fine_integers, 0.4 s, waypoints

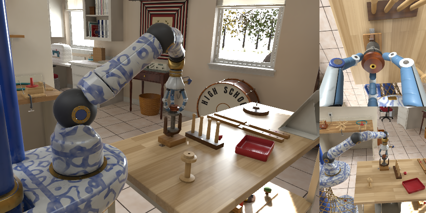R 618 109 183, 1 0 -100, -64 -77 -1, 51, tips 0 -33 147, 30 17 148, -29 17 148. Base. Camera -257 -593 518, 71 64 -29, 68 -73 4
61820,10896,18280,-29473,10730,-127,5133,0,-3316,14742,2976,1732,14796,-2881,1690,14782,0,0,0

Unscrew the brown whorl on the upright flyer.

61750,10914,18300,-29479,10758,-128,3345,0,-703,13489,-470,-275,12727,489,-258,12719,-9,-7,-2
